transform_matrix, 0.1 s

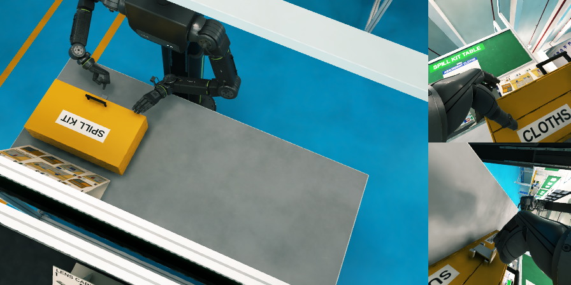R 289 -229 85, 70 42 -58, -58 81 -12, 0, tips 18 37 68, 15 40 104, 5 36 63, -8 34 56, -19 32 51. L 332 -21 118, 80 -37 -47, -51 0 -86, 81, tips 12 8 104, 18 -87 105, 3 -84 106, -10 -80 104, -23 -85 87. Base. Camera 1027 550 1894, -36 -10 -93, -40 91 6
right matrix: -0.418 -0.576 0.702 0.289 -0.416 0.809 0.416 -0.229 -0.808 -0.118 -0.578 0.085; gripper: 0.000; thumb: 0.018 0.037 0.068; index: 0.015 0.040 0.104; middle: 0.005 0.036 0.063; ring: -0.008 0.034 0.056; little: -0.019 0.032 0.051
left matrix: -0.324 -0.505 0.800 0.332 -0.927 0.003 -0.374 -0.021 0.187 -0.863 -0.469 0.118; gripper: 0.081; thumb: 0.012 0.008 0.104; index: 0.018 -0.087 0.105; middle: 0.003 -0.084 0.106; ring: -0.010 -0.080 0.104; little: -0.023 -0.085 0.087
base: 0.000 0.000 0.000

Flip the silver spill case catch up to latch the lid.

right matrix: -0.508 -0.587 0.630 0.274 -0.433 0.807 0.402 -0.257 -0.745 -0.069 -0.664 0.110; index: 0.014 0.040 0.104; middle: 0.006 0.037 0.062; little: -0.018 0.032 0.051
left matrix: -0.304 -0.589 0.749 0.307 -0.928 0.004 -0.374 0.009 0.217 -0.808 -0.547 0.146; thumb: 0.012 0.011 0.103; index: 0.018 -0.089 0.105; middle: 0.004 -0.089 0.106; ring: -0.010 -0.090 0.102; little: -0.024 -0.088 0.086
